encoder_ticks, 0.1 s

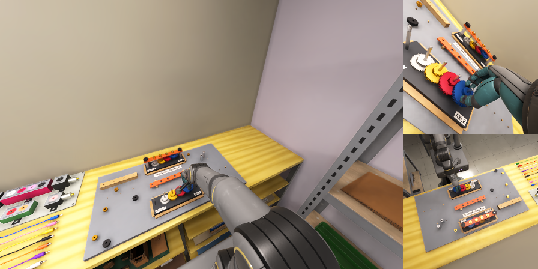R joints 14 -14 13 139 14 18 -14, 409 15 77, 0 0 -100, 100 2 0, 23, tips 12 21 105, 20 57 105, 5 57 105. Torso joints 508. Base. Camera 20 121 625, 76 -35 -55, -42 -91 0
2205,1885,2191,3632,2209,2255,1889,23,12,21,105,20,57,105,5,57,105,508,0,0,2048

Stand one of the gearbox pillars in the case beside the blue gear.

2205,1885,2191,3632,2208,2255,1890,27,13,19,105,20,59,105,5,59,105,508,0,0,2048
